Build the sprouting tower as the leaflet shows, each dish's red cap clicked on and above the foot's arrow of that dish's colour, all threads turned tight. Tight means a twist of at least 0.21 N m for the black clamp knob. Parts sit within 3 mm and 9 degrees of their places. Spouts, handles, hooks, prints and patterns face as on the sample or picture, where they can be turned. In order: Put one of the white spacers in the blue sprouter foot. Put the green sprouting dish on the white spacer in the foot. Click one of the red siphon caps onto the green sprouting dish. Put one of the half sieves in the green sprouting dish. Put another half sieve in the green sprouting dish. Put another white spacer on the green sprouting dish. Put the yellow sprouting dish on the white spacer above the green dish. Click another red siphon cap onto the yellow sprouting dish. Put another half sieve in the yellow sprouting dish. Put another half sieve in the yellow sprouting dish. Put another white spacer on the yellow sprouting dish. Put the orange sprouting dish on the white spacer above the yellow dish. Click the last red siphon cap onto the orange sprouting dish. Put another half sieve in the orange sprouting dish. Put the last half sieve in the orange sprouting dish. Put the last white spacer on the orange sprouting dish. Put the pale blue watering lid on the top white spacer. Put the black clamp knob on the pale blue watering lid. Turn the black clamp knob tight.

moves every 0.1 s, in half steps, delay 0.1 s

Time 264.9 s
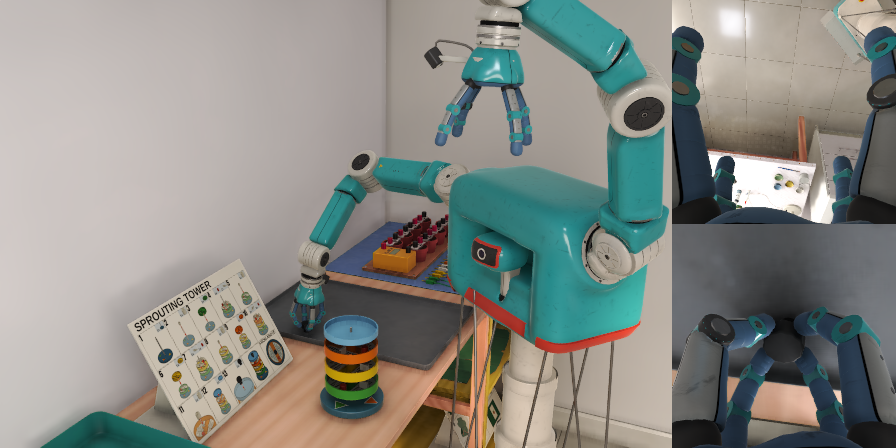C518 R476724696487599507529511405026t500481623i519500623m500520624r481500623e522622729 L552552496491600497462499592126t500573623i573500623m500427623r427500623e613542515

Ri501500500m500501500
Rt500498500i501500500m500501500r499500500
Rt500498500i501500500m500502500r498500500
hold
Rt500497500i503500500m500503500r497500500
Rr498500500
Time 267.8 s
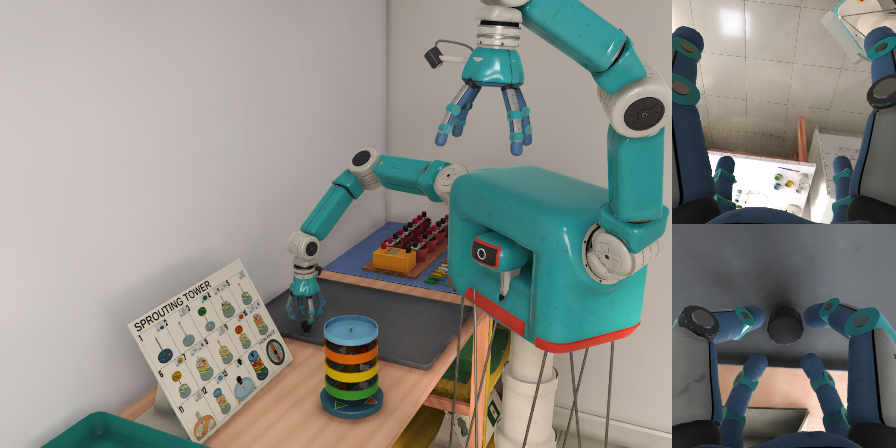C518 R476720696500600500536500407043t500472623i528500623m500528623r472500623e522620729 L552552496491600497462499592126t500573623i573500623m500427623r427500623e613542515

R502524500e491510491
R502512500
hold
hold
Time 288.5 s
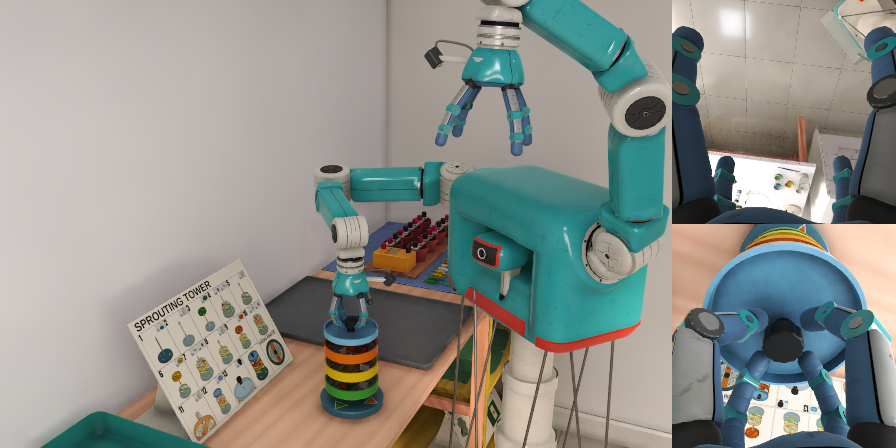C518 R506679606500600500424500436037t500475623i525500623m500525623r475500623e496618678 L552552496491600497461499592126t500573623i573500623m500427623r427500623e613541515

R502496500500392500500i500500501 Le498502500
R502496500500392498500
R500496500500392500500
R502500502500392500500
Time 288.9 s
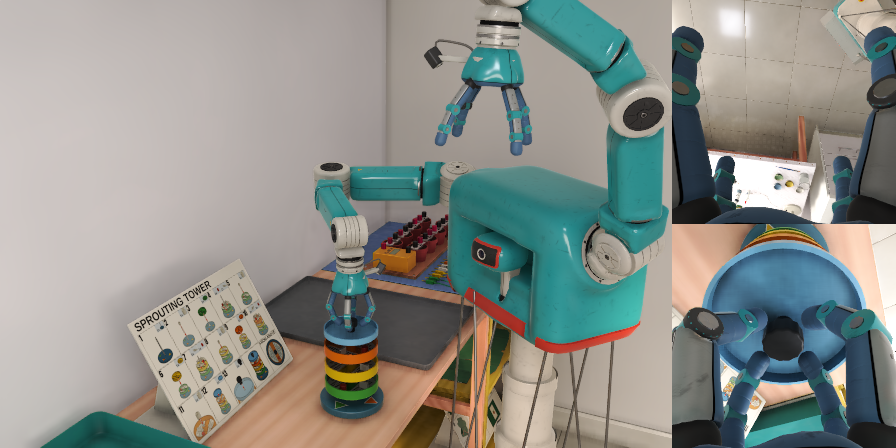C518 R506679606500600500494500400038t500475623i526500623m500525623r475500623e496616677 L552552496491600497462499592126t500573623i573500623m500427623r427500623e613542515

R502498502500392500500
R502496500500392498500
R502496500500392500500
R502498500500392500500e500492500
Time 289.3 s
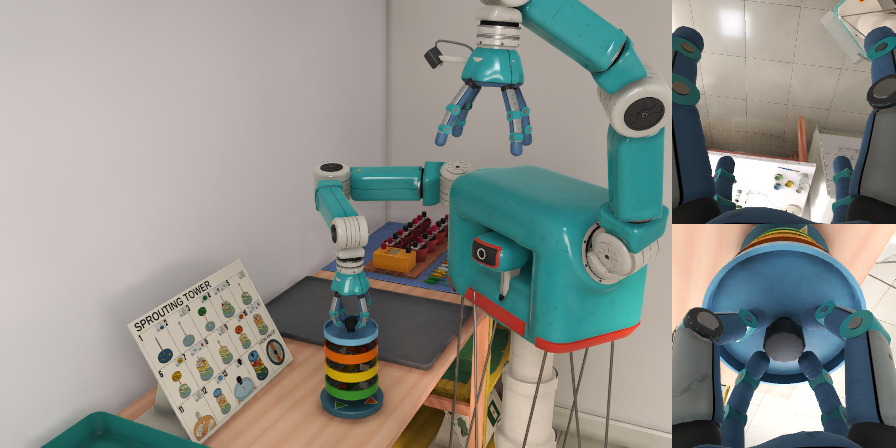C518 R506679606500600500568500427038t500475623i525500624m500525623r475500623e496617678 L552552496491600497461499592126t500573623i573500623m500427623r427500623e613542515

R502498500500392500500
R500496500500392500500
R502498500500392500500
R502498500500394500500
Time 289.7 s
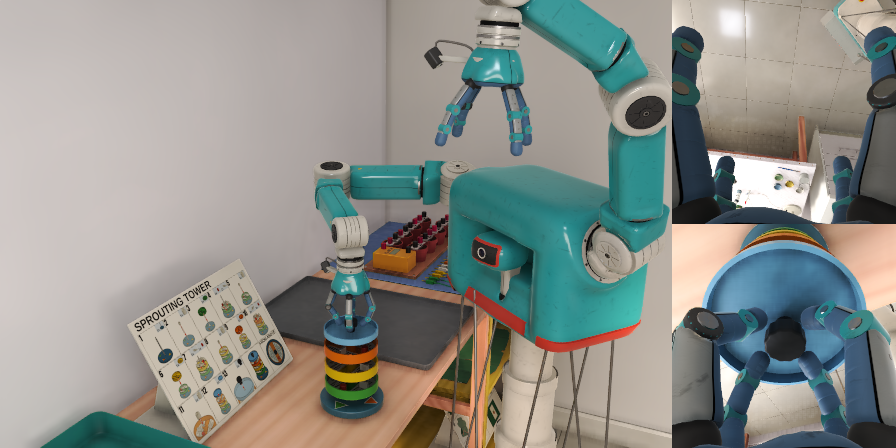C518 R506679606500600500600500499038t500475623i525500624m500525623r475500623e496616677 L552552496491600497462499592126t500573623i573500623m500427623r427500623e613541514

R502498502500394500500
R502498502500396500500
R502498500500404500500t500503501i495500500m500496500r505500500
R500496500500422500500t500504501i494500500m500495500e499492496
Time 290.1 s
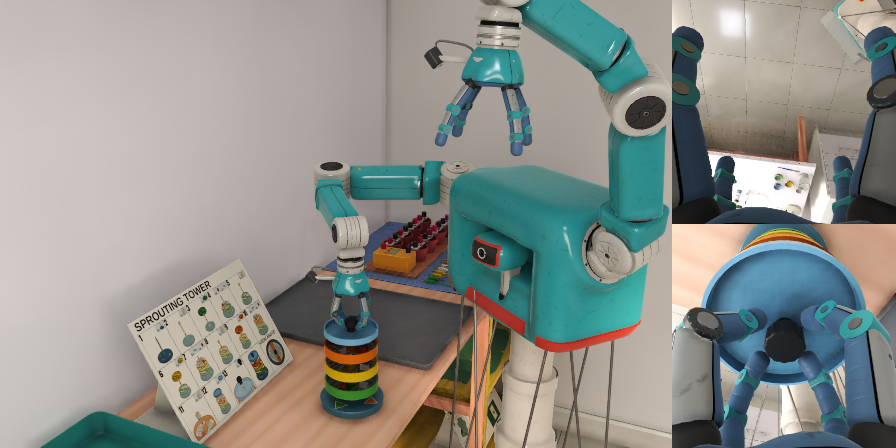C518 R506679606500600500571500570038t500475623i525500624m500525623r475500623e496616678 L552552496491600497461499592126t500573623i573500623m500427623r427500623e613541514

R500496500502444500500t500504500i494500500r505500500
R502498500500470500500t500506500i494500500m500495500r506500500
R502498500500494500500t500506500i494500500m500495500r506500500
R502498500500520500500t500505500i499500499m500500499r503500500
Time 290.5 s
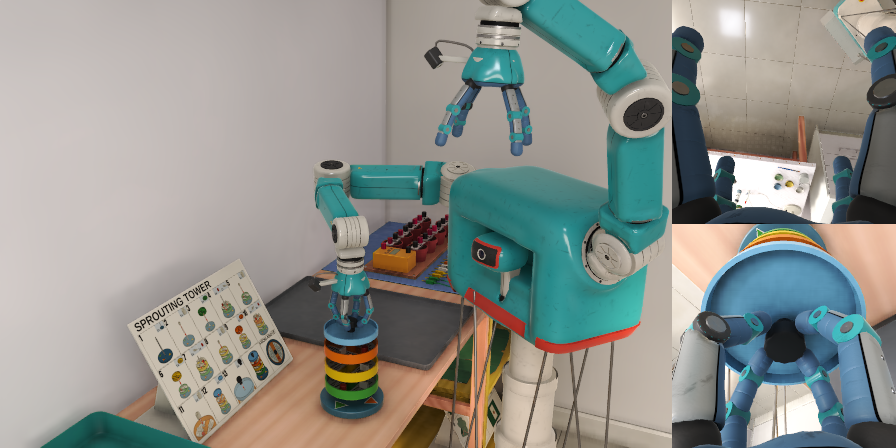C518 R506679606500600500534500594029t500480623i520500624m500521623r480500624e496615677 L552552496491600497461499592126t500573623i573500623m500427623r427500623e613542515

R502498500500542500500t500503498i493500497m500495498r506500497
R502500500500568500500t500509495i483500492m500485493r515500492
R502500502500588500500t500515492i475500487m500477489r522500488
R502500502500600502500t500516491i474500485m500477487r523500486
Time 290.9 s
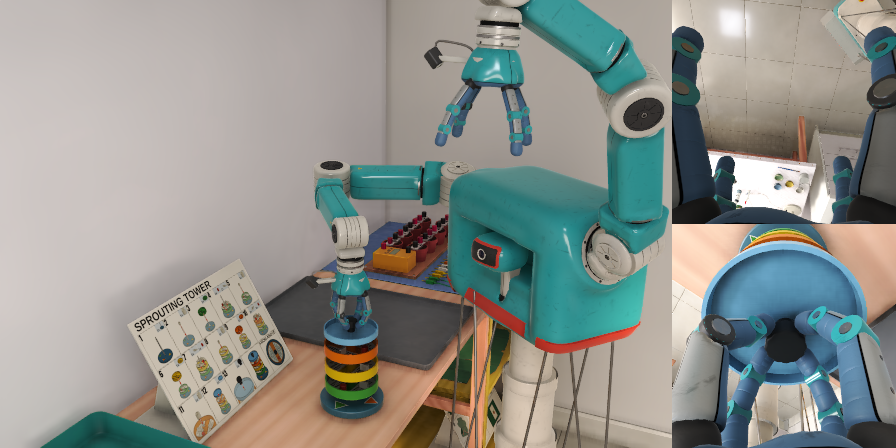C518 R506679606500600500561500580025t500482623i519500624m500520623r481500623e496615677 L552552496491600497462499592126t500573623i573500623m500427623r427500623e613542515

R502500500500604502500m500478488r523500487
R502500500500608500500t500515492i475500486e500502502
R502500500500610500500
R502500500500608502500
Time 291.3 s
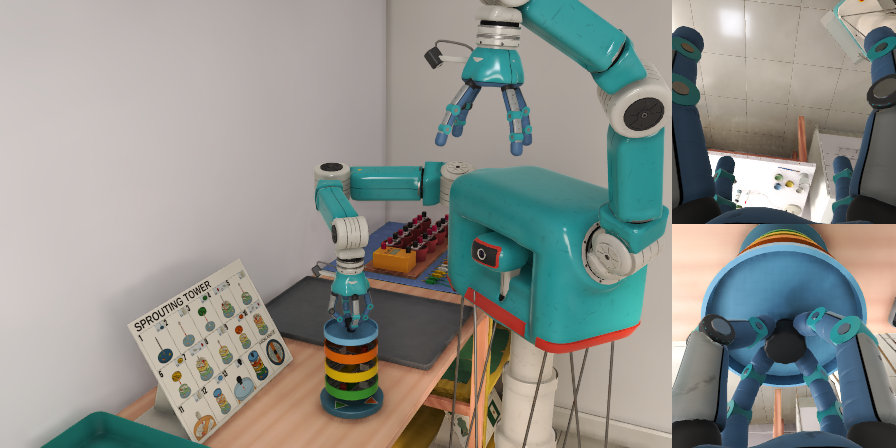C518 R506679606500600500599500515023t500483623i519500624m500519623r482500623e496616677 L552552496491600497462499592126t500573623i573500623m500427623r427500623e613542515

R502500500500608502500
R502500500500608500500e500502502
R502500498498608500500
R502500498500606502500
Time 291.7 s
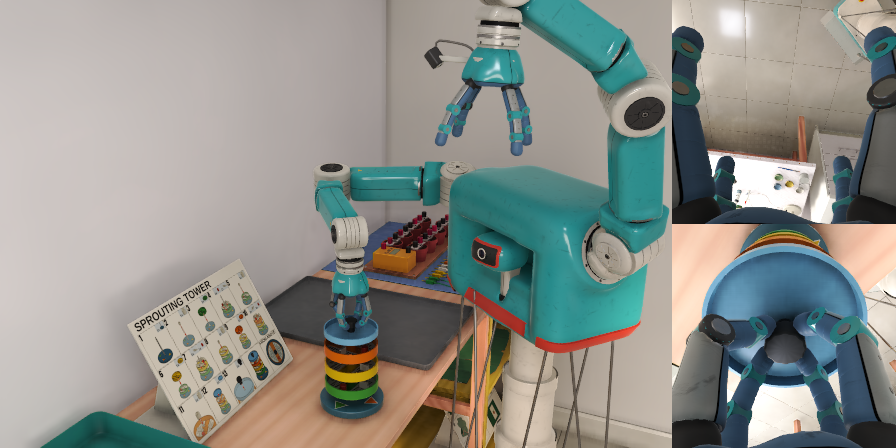C518 R506679606500600501579500438023t500483623i519500624m500519623r482500623e496617677 L552552496491600497461499592126t500573623i573500623m500427623r427500623e613542515

R502500498500608502500
R502500498500610502500
R502500498498608502500e500500500
R502500498498608502500
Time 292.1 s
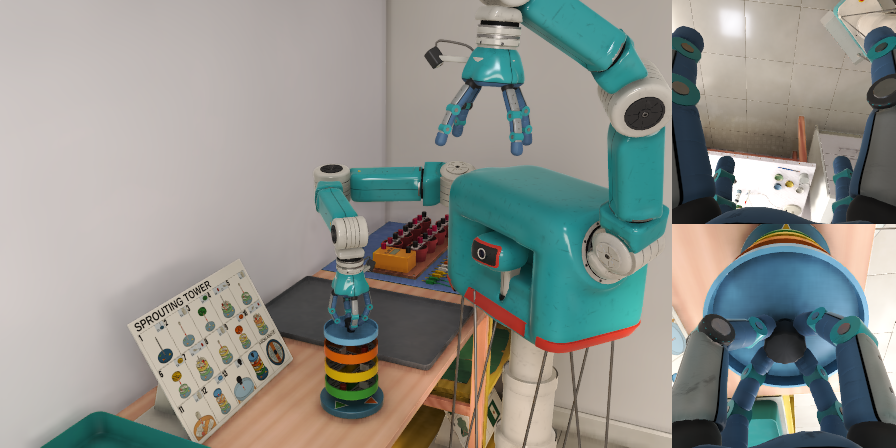C518 R506679606500600500509500400023t500483623i519500624m500519622r482500623e496618678 L552552496491600497461499592126t500573623i573500623m500427623r427500623e613542515

R502500498500608500500
R500500498500608500500
R500500498500608502500
R500500498500608502500
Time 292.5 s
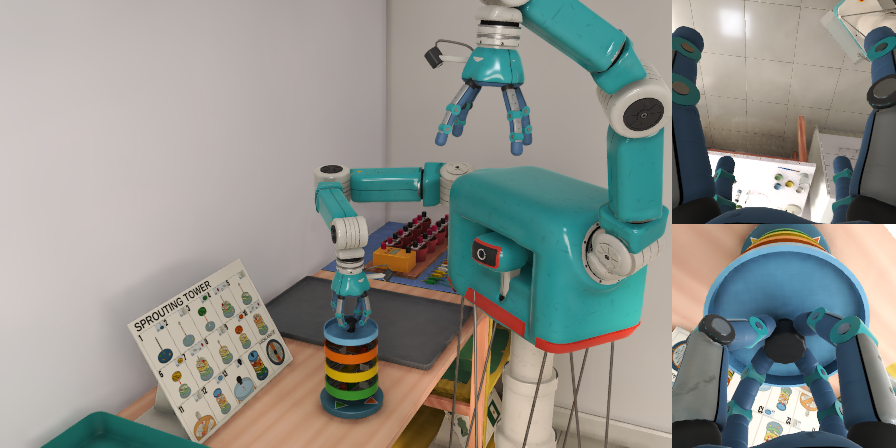C518 R506679606501600500435500424023t500483623i518500624m500519622r482500623e496618678 L552552496491600497462499592126t500573623i573500623m500427623r427500623e613542515

R500500498500610502500e500504498
R500500498500608502500
R500500498500606502500
R500500498500602502500
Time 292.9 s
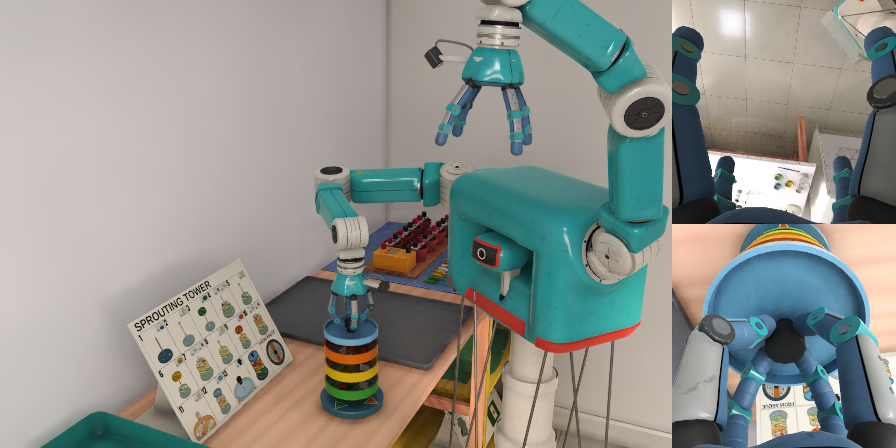C518 R506679606500600500400500496023t500483623i518500623m500519622r482500623e496619678 L552552496491600497462499592126t500573623i573500623m500427623r427500623e613542515

R500500500500598500500e500500500
R500500500500578500500
R500500500500556502500
R500500500500530502500
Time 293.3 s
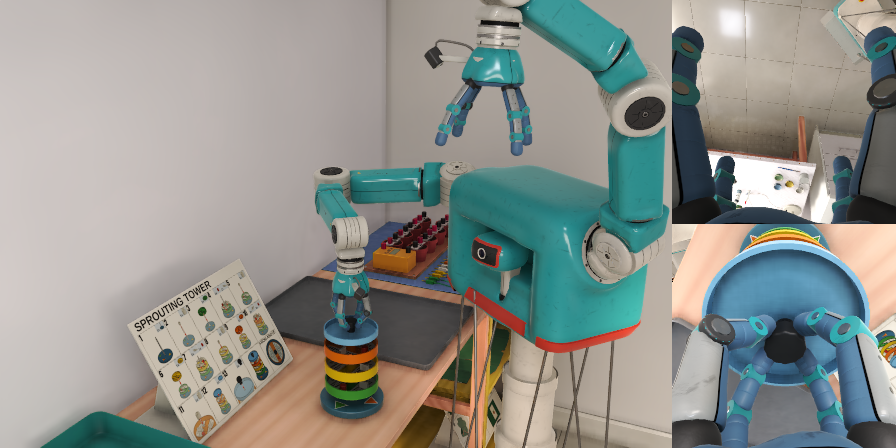C518 R506679606500600500420500561023t500483623i518500623m500519622r482500623e496619678 L552552496491600497462499592126t500573623i573500623m500427623r427500623e613541514

hold
hold
R500498500t500512494i481500490m501483492r517500491
R500496500500496500500t500504499i493500498m500494498r506500498
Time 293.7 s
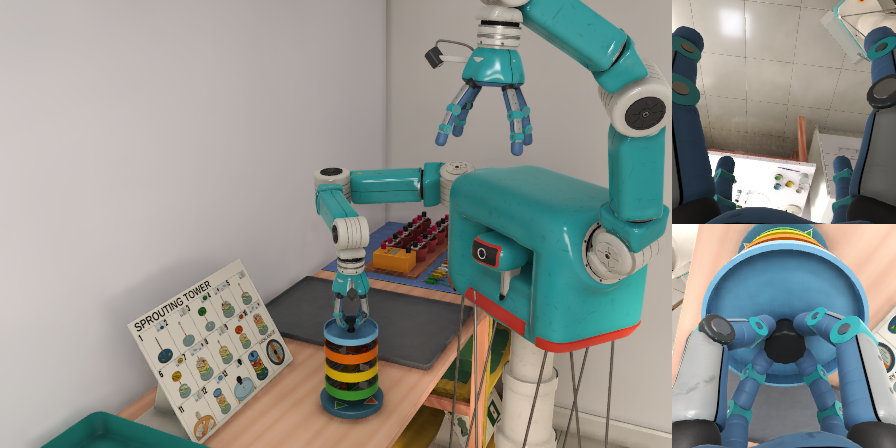C518 R506679606500600500429500571023t500483623i518500623m500519622r482500623e496620678 L552552496491600497461499592126t500573623i573500623m500427623r427500623e613541515

R500496500500480500500t500499500i501500500m500501500r499500500
R500496500500458500500t500498500i502500500m500502500r498500500
R500498500500432498500t500497499i503500499m500503499r497500499
R500498500500412498500t500496499i504500499m500504499r497500499
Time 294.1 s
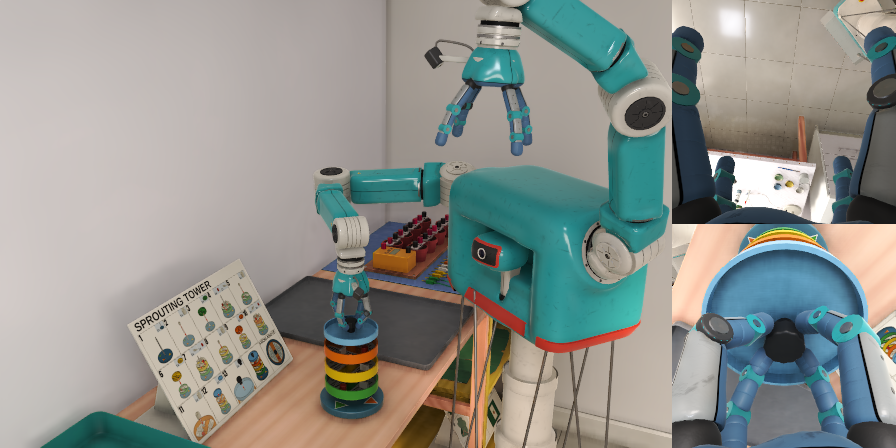C518 R506679606500600500415500553028t500480623i520500624m500521623r479500623e496620678 L552552496491600497461499592126t500573623i573500623m500427623r427500623e613541515

R502498500500400500500t500494500i506500500m500505500r495500500
R502498500500394500500t500496500i504500500m500503501
R502496500500392500500r497500500e498490498
R502496500500392498500r499500500 Le500502500
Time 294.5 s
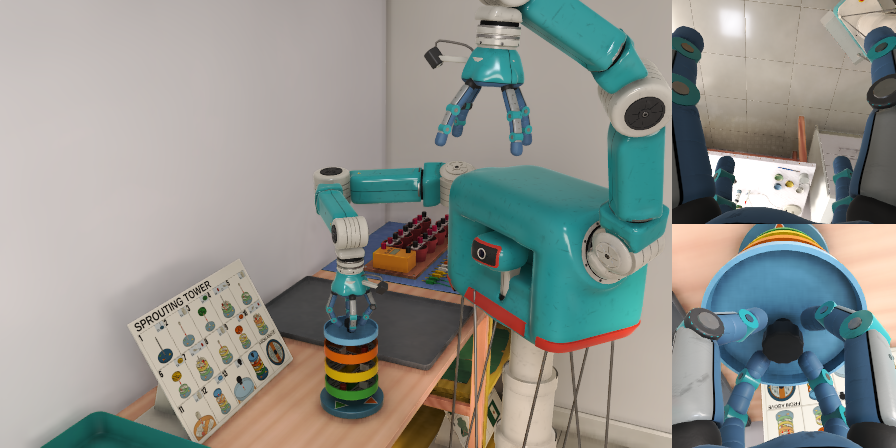C518 R506679606500600500402500481038t500475623i525500623m500526623r475500623e496620678 L552552496491600497462499592126t500573623i573500623m500427623r427500623e613541514

R500496502500392500500
R500498500500392500500
R502500500500392500500
R502498500500392498500
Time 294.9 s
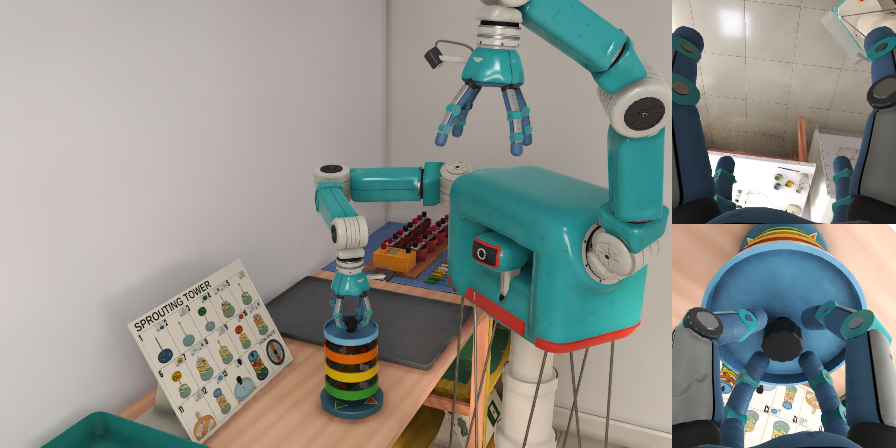C518 R506679606500600500446500416038t500475623i526500623m500526623r474500623e496618678 L552552496491600497462499592126t500573623i573500623m500427623r427500623e613542515

R502496502500392500500
R502496500500392500500
R502498500500392500500e499492496
R502498500500392500500 Le500500500
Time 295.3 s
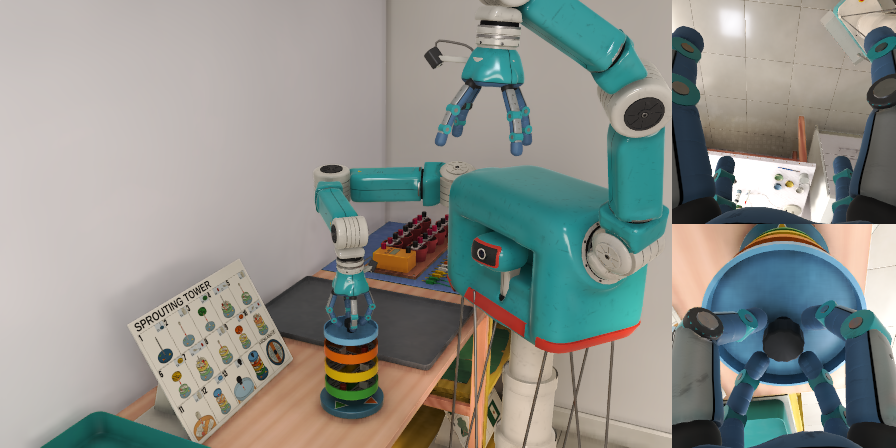C518 R506679606500600500524500403038t500475623i526500623m500526623r474500623e496618678 L552552496491600497462499592126t500573623i573500623m500427623r427500623e613542515

R502498502502392500500
R500496500500392500500
R502498500500392498500
R502496500500392498500
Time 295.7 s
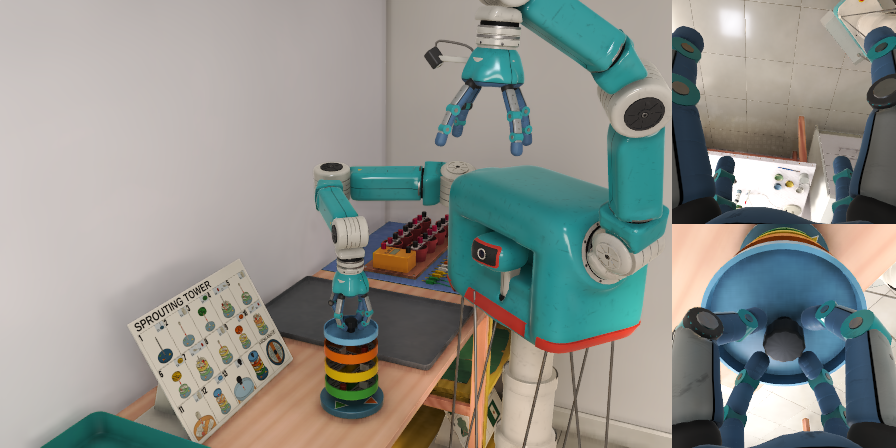C518 R506679606500600500587500451038t500475623i526500623m500526623r474500623e496616677 L552552496491600497462499592126t500573623i573500623m500427623r427500623e613542515

R502498500500392500500
R500498500500392500500
R502496502500392500500e500492500
R502496502500394500500
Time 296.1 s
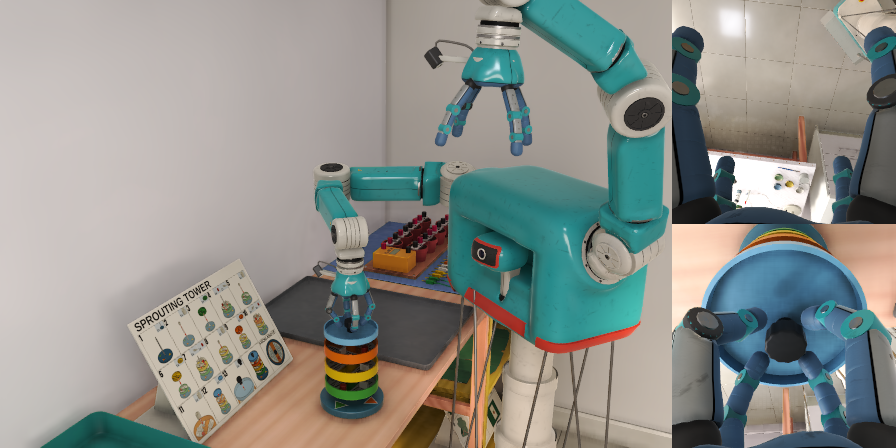C518 R506679606500600500596500529038t500475623i526500623m500526623r474500623e496617677 L552552496491600497461499592126t500573623i573500623m500427623r427500623e613542515

R502498500500396500500
R502498500500402500500t500503500i496500500m500496500r504500500
R502498500500422500500t500504500i495500500m500495500r505500500
R502498502500446498500i495500500m500495500
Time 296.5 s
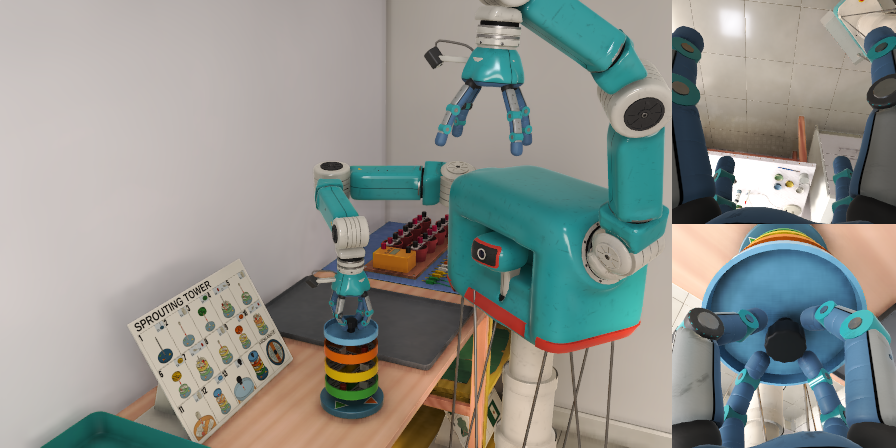C518 R506679606499600500551500586035t500476623i524500623m500524623r476500623e496616677 L552552496491600497462499592126t500573623i573500623m500427623r427500623e613542515

R502498502500470498500t500504501i495500500m500495500r505500500
R500498500500492500500t500504501i495500500m500495500r505500500
R500498500500520502500t500504500i499500500m500494500r505500500
R502498500500544502500t500503499i495500498m500495498r504500499
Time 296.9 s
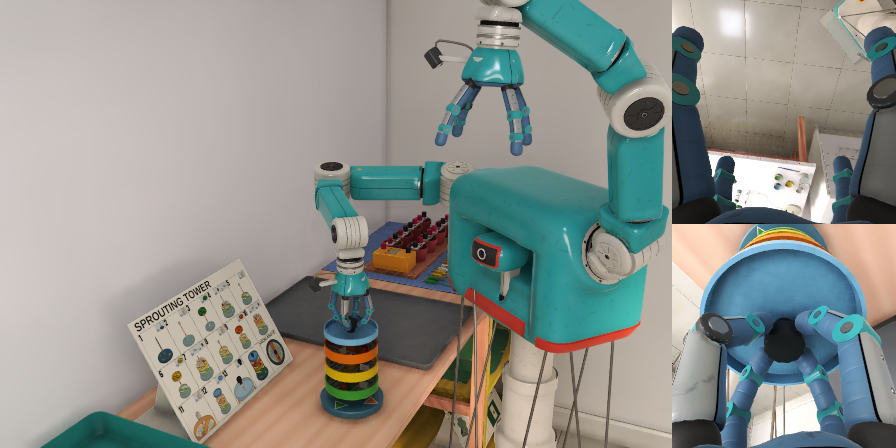C518 R506679606500600500536500593027t500480624i520500624m500520624r480500624e496616677 L552552496491600497462499592126t500573623i573500623m500427623r427500623e613542515

R502500500500568500500t500508496i486500494m500486493r513500494e500500500
R500500500500588500500t500512494i481500491m500482490r517500491
R500500500500598502500t500511494i483500491m500483491
R502500500500604502500
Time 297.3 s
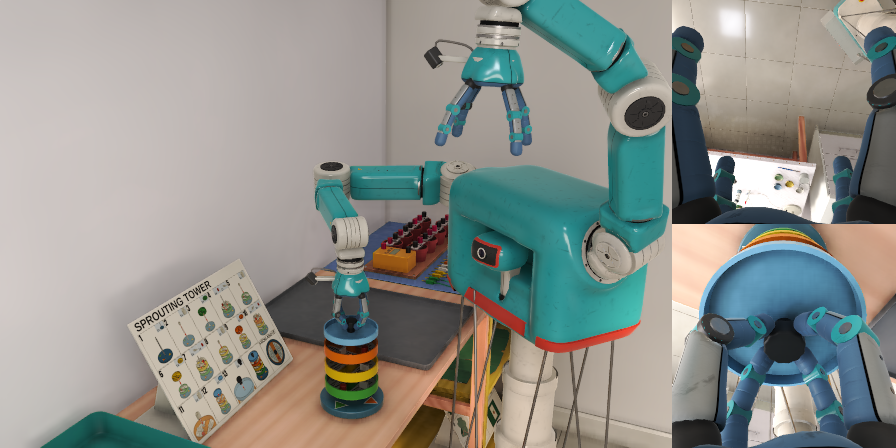C518 R506679606500600500580500560024t500482623i519500623m500519623r482500623e496616677 L552552496491600497462499592126t500573623i573500623m500427623r427500623e613541514

R502500500500608500500t500512494i481500490m500481490r517500491e500502502
R500500500500608500500t500513493i479500489m500480489r519500489
R500500500500608502500t500515492i477500487m500478487r521500488
R502500500500610502500
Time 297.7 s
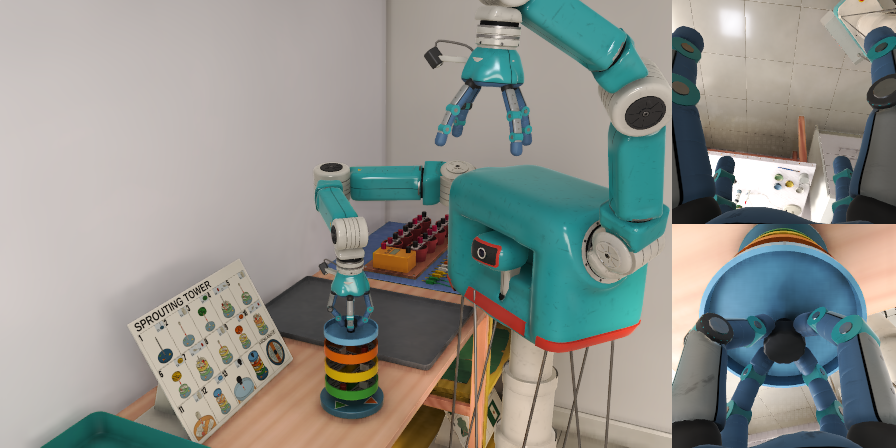C518 R506679606500600500599500485024t500482622i519500623m500518623r482500622e496617677 L552552496491600497462499592126t500573623i573500623m500427623r427500623e613541514

R502500500500608500500m500478488
R502500500500608500500i478500488e500502500
R502500500500610502500
R502500500500610502500
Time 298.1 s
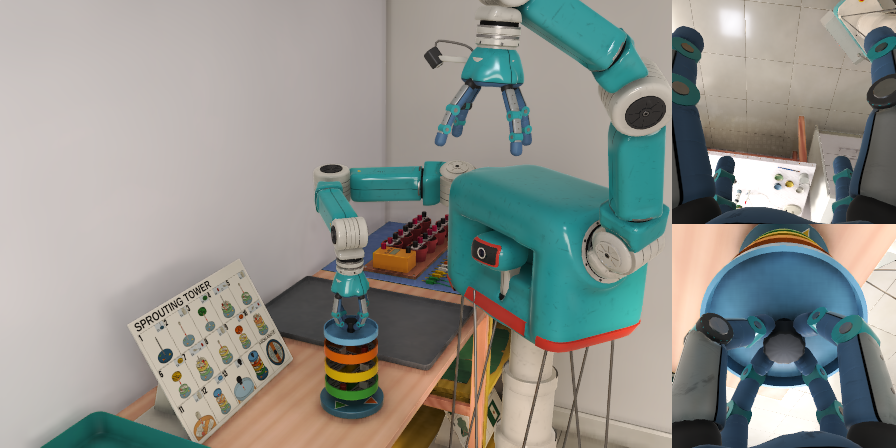C518 R506679606500600500557500418023t500482623i519500623m500518623r482500622e496618678 L552552496491600497462500592126t500573623i573500623m500427623r427500623e613541514

R502500500500608500500
R502500500500608500500e500502500
R502500498500608502500
R502500498500608502500
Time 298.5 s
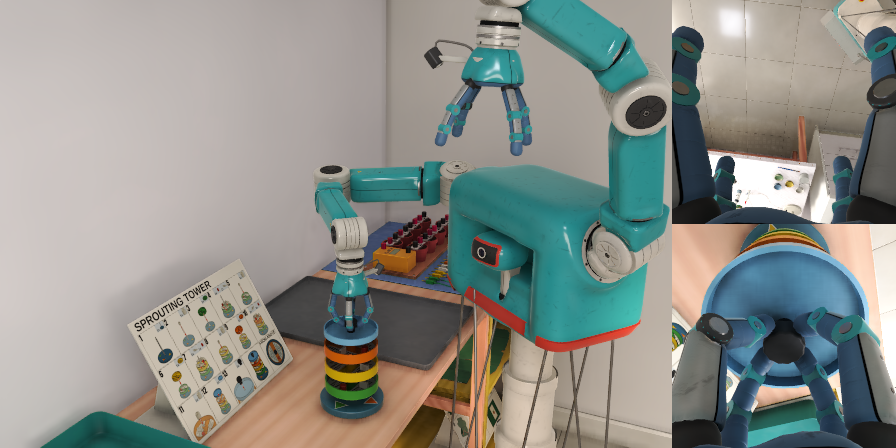C518 R506679606500600500479500402023t500482623i519500623m500518623r482500622e496618678 L552552496491600497462500592126t500573623i573500623m500427623r427500623e613541514

R502500500500608500500
R502500498500608500500
R502500498500608502500e498500500
R502500500500608502500 Le496506501
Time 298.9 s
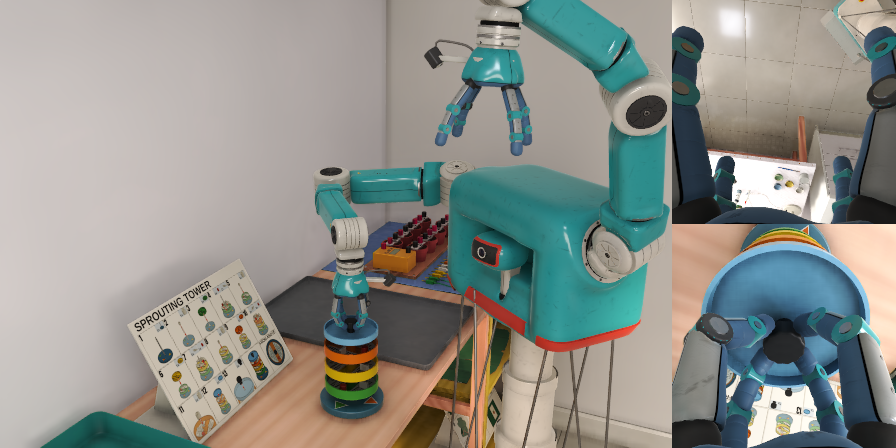C518 R506679606500600500415500448023t500482623i518500623m500518623r482500622e496620678 L552552496491600497462499592126t500573623i573500623m500427623r427500623e613541514

R502500500500608500500
R500500498500606500500
R502500498500604502500
R502500500500598502500
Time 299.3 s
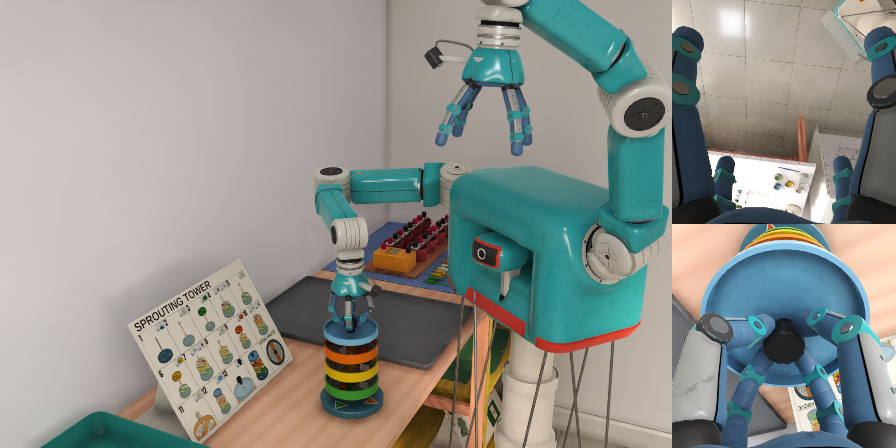C518 R506679606500600500403500524023t500482622i518500622m500518623r482500622e496619678 L552552496491600497461499592126t500573623i573500623m500427623r427500623e613542515

R500500498500578500500
R500500498500556500500
R502500500500530502500
hold
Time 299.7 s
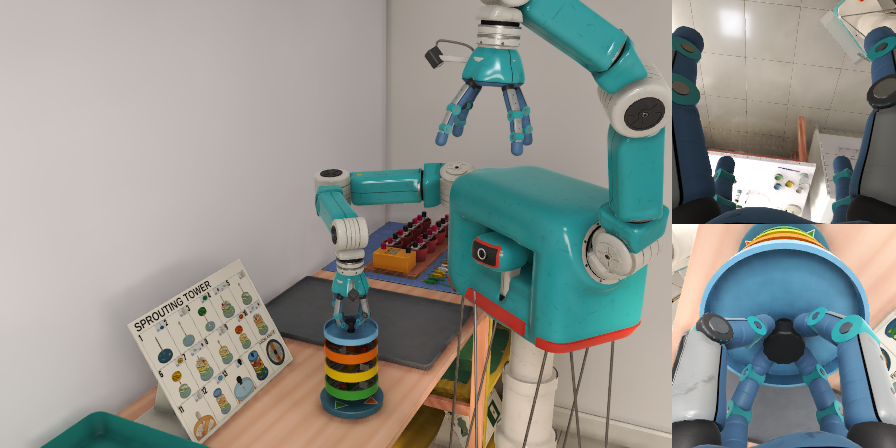C518 R506680606500600500428500570023t500482622i518500623m500518623r482500622e496621678 L552552496491600497461499592126t500573623i573500623m500427623r427500623e613542515

R500500500500500500500
hold
Rt500511495i483500492m500483492r517500492
R500496498500500500500t500504499i494500498m500494498r506500498
R500496498500496500500t500499500i501500500m500501500r499500500
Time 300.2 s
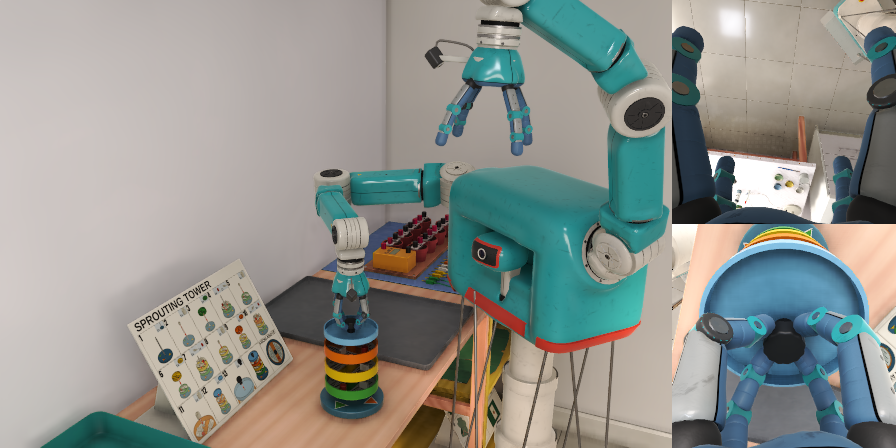C518 R506679606500600500429500571024t500482623i518500623m500519623r482500623e496621678 L552552496491600497462499592126t500573623i573500623m500427623r427500623e613542515

R502496500500478500500t500498500i502500500m500502500r498500500
R502496500500458500500t500497499i503500499m500503499r497500499
R500496500500432500500t500496500i504500500m500503500r496500500
R500496500500412498500t500496500i504500500m500505500r496500500
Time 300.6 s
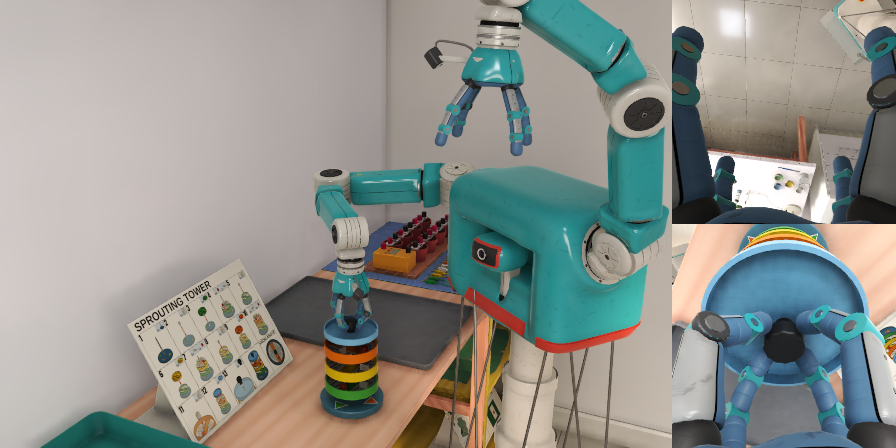C518 R506679606500600500416500554030t500479622i521500623m500522623r478500623e496621678 L552552496491600497462499592126t500573623i573500623m500427623r427500623e613542515

R502498500500400498500m500504500e500494502
R502498500500396500500t500498500i502500500r498500500
R502498500500392500500m500501500
R502498502500390498500i501500500
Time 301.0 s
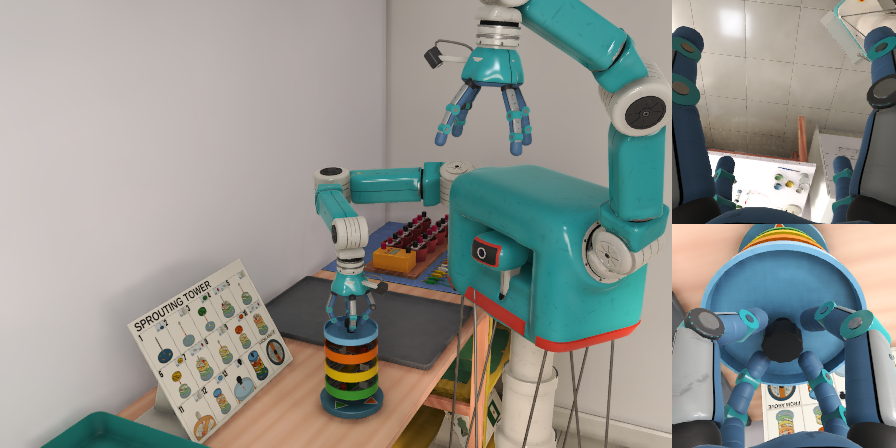C518 R506679606500600500402500482037t500475623i525500623m500526623r475500623e496620678 L552552496491600497462499592126t500573623i573500623m500427623r427500623e613541514

R502498500500392498500
R500498500500394500500e498490498
R502498500500392500500 Le498504502
R502496500500392498500
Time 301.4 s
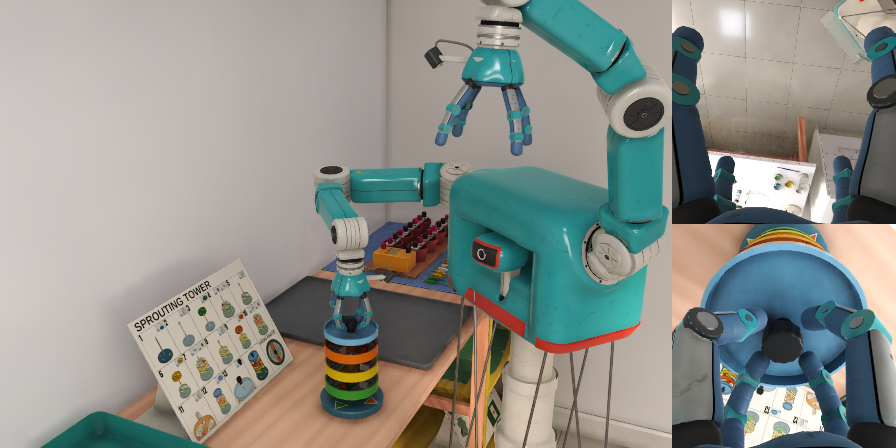C518 R506680606500600500446500416038t500475623i525500623m500526623r475500623e496619678 L552552496491600497461500592126t500573623i573500623m500427623r427500623e613542515

R502496500500392498500
R502498502500392500500
R502498502500392500500
R500498500500392500500
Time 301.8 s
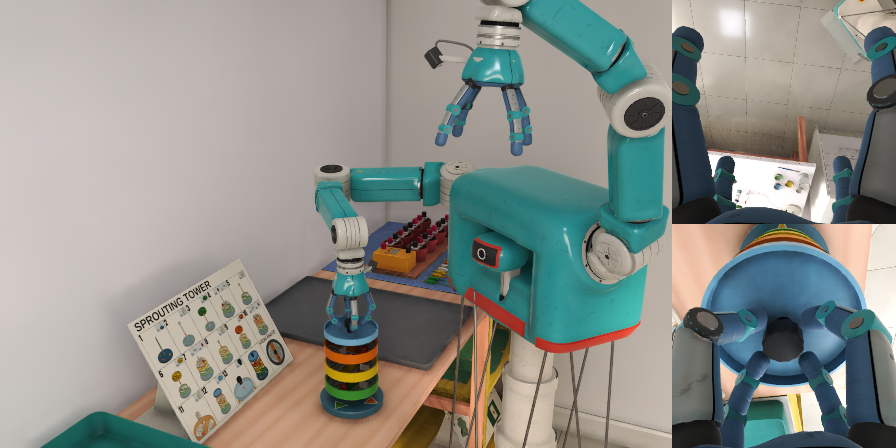C518 R506679606500600500524500403038t500475623i525500623m500526623r475500623e496618678 L552552496491600497461499592126t500573623i573500623m500427623r427500623e613542515

R502498500500392500500
R502496500500392500500
R502496500500392500500e500494500
R500498500500392500500
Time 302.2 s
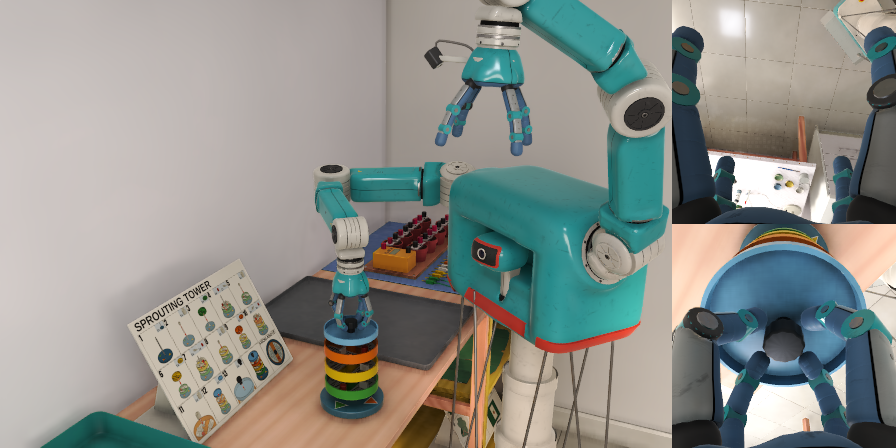C518 R506679606500600500587500451038t500475623i525500623m500526623r475500623e496618678 L552552496491600497462499592126t500573623i573500623m500427623r427500623e613542515

R500498500500392498500
R502498500500392498500
R502496500500392500500e498492498
R502498502500392500500
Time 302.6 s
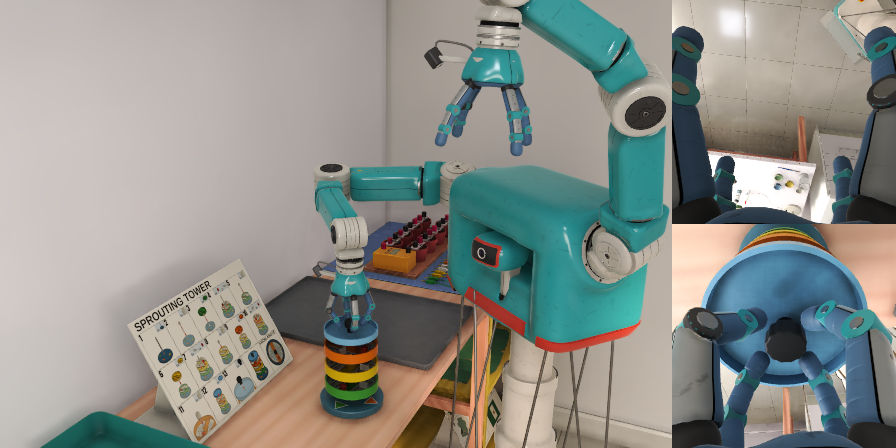C518 R506679606500600500596500529038t500475623i525500623m500526623r475500623e496617677 L552552496491600497461499592126t500573623i573500623m500427623r427500623e613541514

R502496502500396500500
R502496500500404500500t500503500i497500500m500496500r504500500
R502498500500422500500t500504500i496500500m500495500
R502498500500446500500i496500500m500495500r504500500
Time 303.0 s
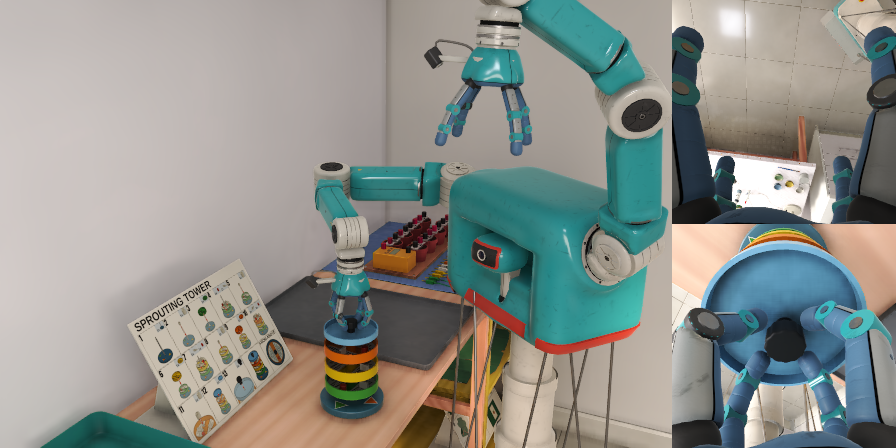C518 R506679606500600500551500586035t500476623i524500623m500524623r476500623e496616677 L552552496491600497461500592126t500573623i573500623m500427623r427500623e612542515

R500498502500470500500t500504500i496500500m500495500r505500500
R500498502500494500500t500504500i496500500m500495500
R502498500500520500500t500504500i496500500m500499500r505500500
R502498500500542500500t500499500i498500500m500500499r499500500e501494496
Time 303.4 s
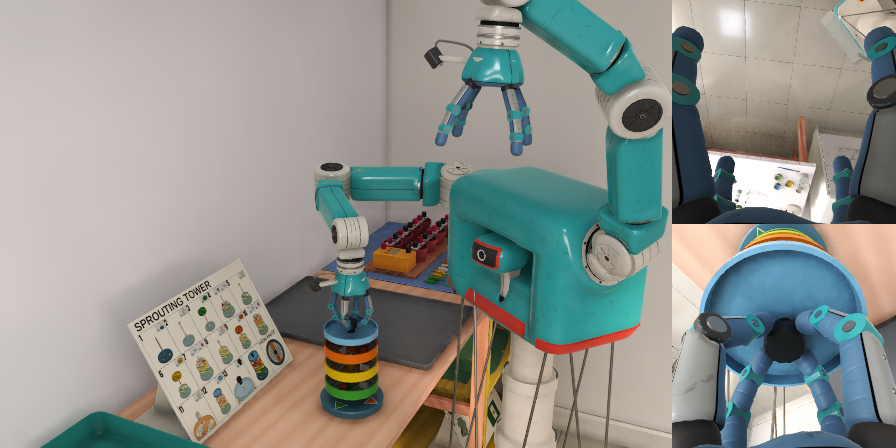C518 R506679606500600500537500593027t500480623i520500623m500520624r480500623e496616677 L552552496491600497462500592126t500573623i573500623m500427623r427500623e612542515

R502500500500568500500t500505497i492500496m500490495r509500496
R502500500500588502500t500510495i485500492m500482492r515500492
R502500500500598502500t500511495i484500492m500482492r517500492
R502500500500604500500t500510496m500484493
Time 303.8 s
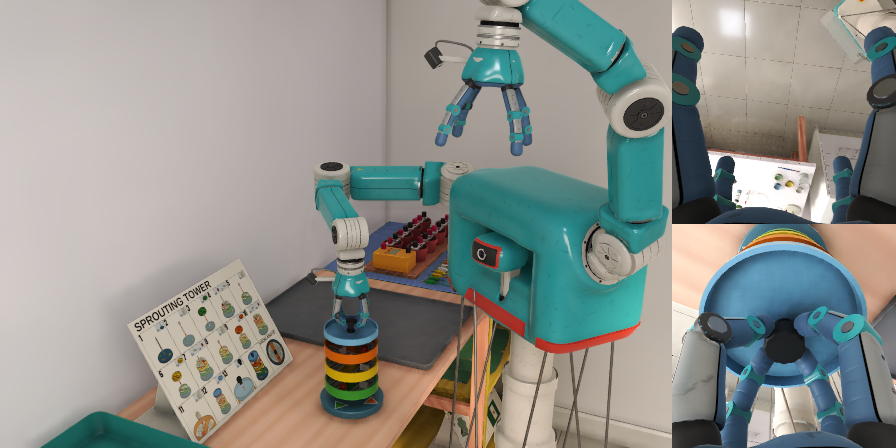C518 R506679606500600500580500560024t500482622i519500622m500519622r481500622e496616677 L552552496491600497462499592126t500573623i573500623m500427623r427500623e613542515

R502500500500608500500r515500493
R502500500500608502500t500511495i483500492m500482492r517500492
R502500500500608502500t500512494i481500490m500480490r519500490
R502500500500608500500t500514493i479500489m500478488r521500489e500500500
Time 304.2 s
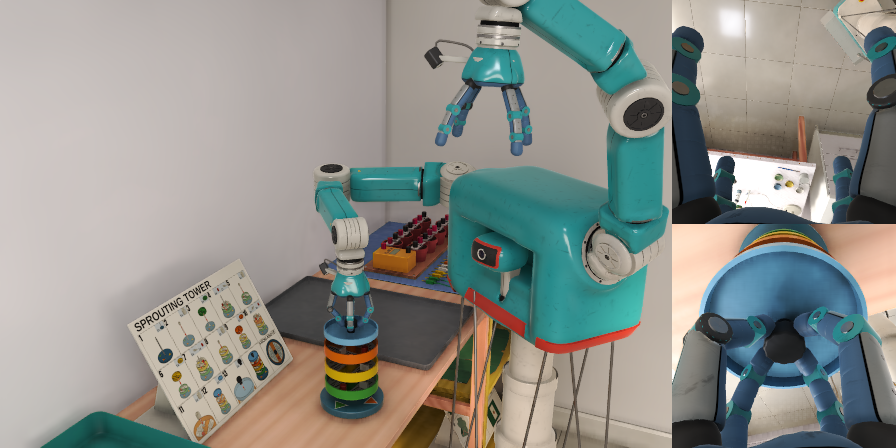C518 R506680606500600500599500485024t500482622i519500622m500519622r482500622e496617677 L552552496491600497462499592126t500573623i573500623m500427623r427500623e613542515

R502500500500610500500
R502500500500608502500
R502500498500608502500
R502500498500608500500
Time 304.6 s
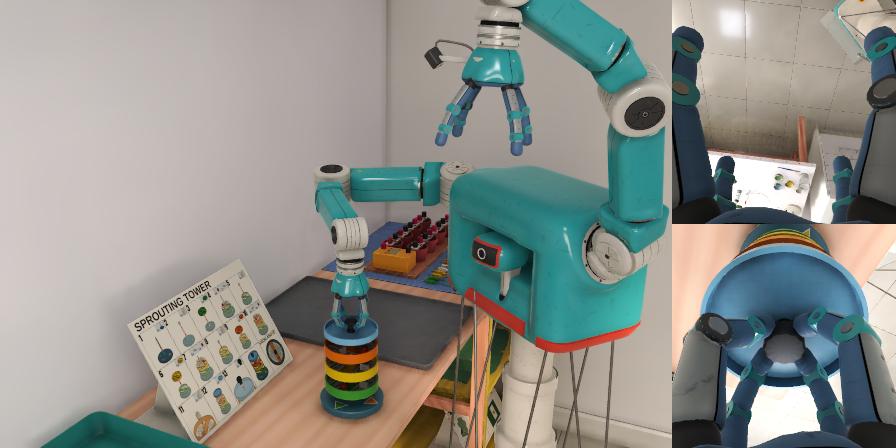C518 R506680606500600500557500418024t500482622i519500622m500519622r482500622e496618678 L552552496491600497461499592126t500573623i573500623m500427623r427500623e613541515

R502500498500608500500
R502500498500608502500e500502502
R502500498500608502500
R502500498500608502500
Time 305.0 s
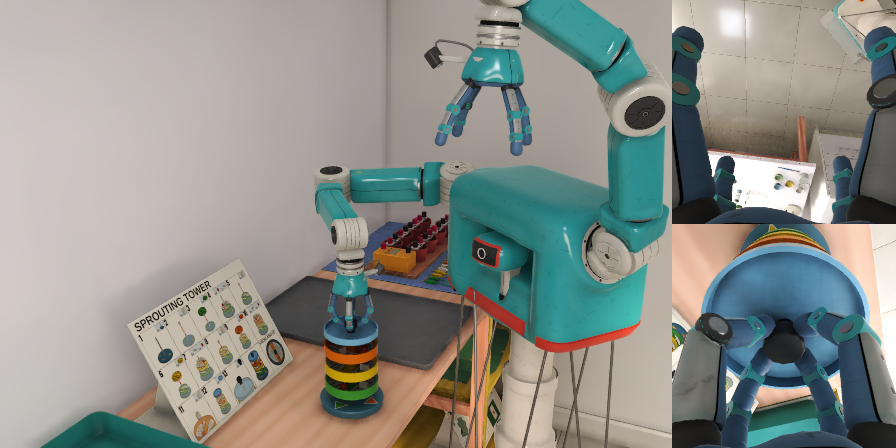C518 R506680606500600500479500402024t500482622i519500622m500518622r482500622e496619678 L552552496491600497462500592126t500573623i573500623m500427623r427500623e613541515

R502500498500606500500
R502500498500608500500
R500500498500608502500e500502502
R500500498500608502500
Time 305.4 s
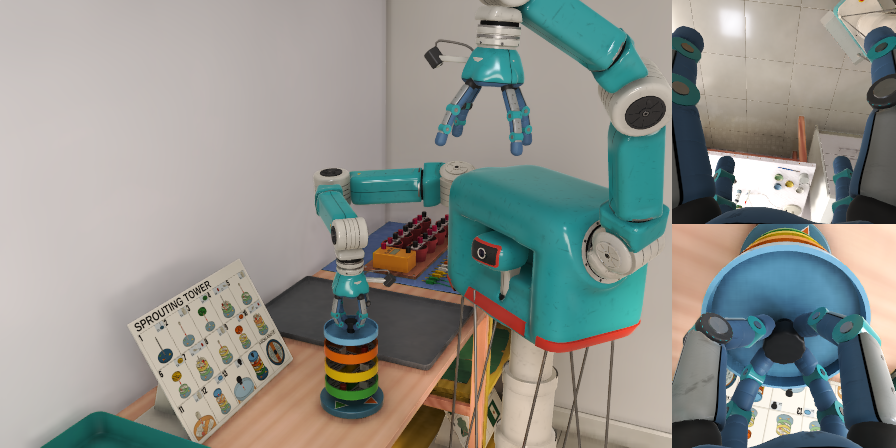C518 R506680606500600500415501447024t500482622i518500622m500518622r482500622e496620678 L552552496491600497461500592126t500573623i573500623m500427623r427500623e613541515

R502500498500608502500
R500500500500608502500
R500500500498604502500e500500500
R500500500500596502500
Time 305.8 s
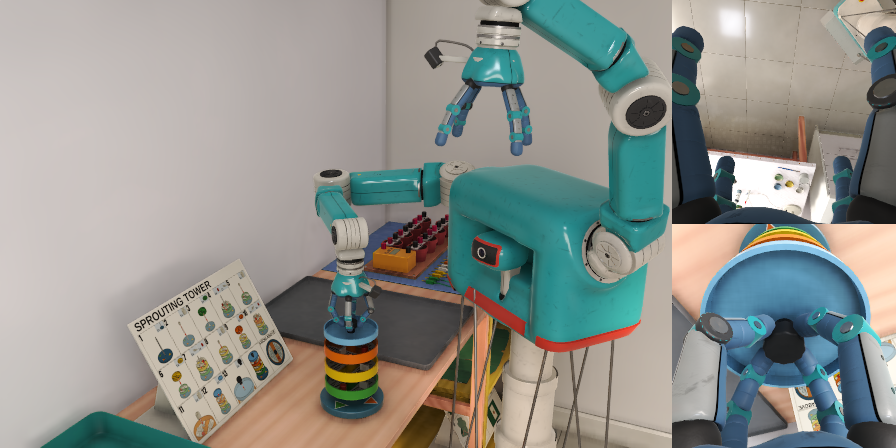C518 R506680606500600500403500525024t500482622i518500622m500519622r482500622e496621678 L552552496491600497461499592126t500573623i573500623m500427623r427500623e613541514

R500500500500578500500
R500500500500556500500
R500500500500530500500
hold
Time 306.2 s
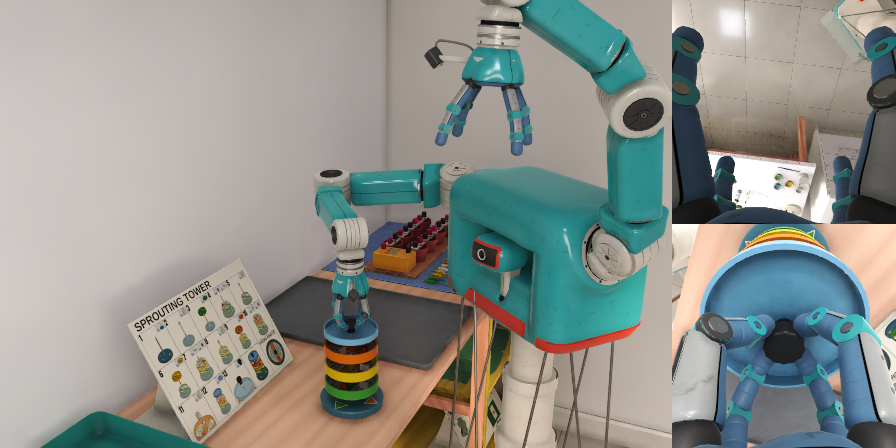C518 R506680606500600500428500569024t500482622i518500622m500519622r482500622e496621678 L552552496491600497462500592126t500573623i573500623m500427623r427500623e612542515

hold
R502498500t500511495i484499493m500483492r517499492
R502496500500496502500t500504499i494500498m500494498r506500498
R500496500500478500500t500499500i501500500m500501500r499500500
R500496500500458500500t500498500i502500500m500502500r498500500
